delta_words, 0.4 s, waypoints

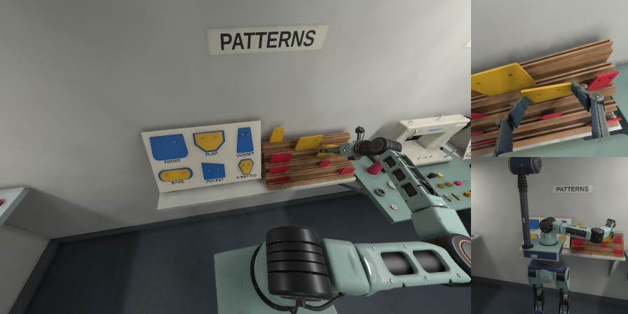R 510 602 598, -11 72 68, 99 -1 17, 98. Base. Head -10 48. Camera 773, 0 74 67, 100 0 0

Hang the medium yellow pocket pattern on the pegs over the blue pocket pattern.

R left 50 up 70 near 20 tipaway 1 ccw 1 close 12 B500500500
